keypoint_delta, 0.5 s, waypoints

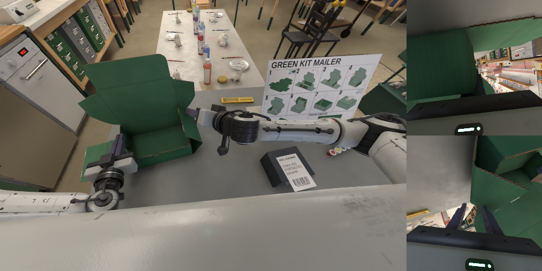R -34 402 371, -52 51 69, -82 -51 -24, 48. L -316 438 274, -28 26 92, -96 0 -29, 2. Base. Head -5 57. Camera 513, 0 84 55, 100 0 0

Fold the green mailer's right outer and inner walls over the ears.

R427513480544501512522532506 L499509500507504501499504498 B500500500
